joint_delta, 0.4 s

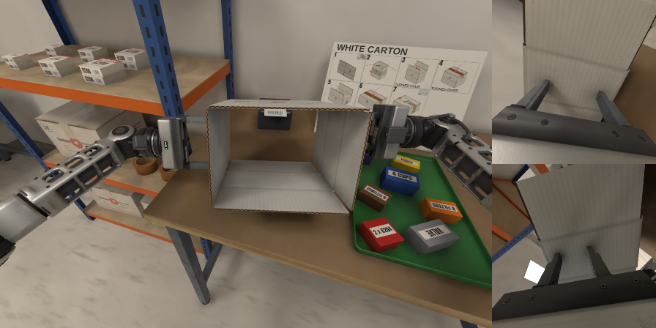R joints 59 32 -48 53 -36 86 25, 542 -121 173, -12 99 -1, -37 -5 -93, 48. L joints 36 47 -37 84 144 -63 27, 495 146 139, 14 -99 0, -37 -5 -93, 90. Torso joints 319. Base. Head 10 41. Camera 123 14 420, 74 13 -66, 17 -99 0

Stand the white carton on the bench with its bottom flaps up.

R532500473496527494678499 L528521487533509521707500 B500500500
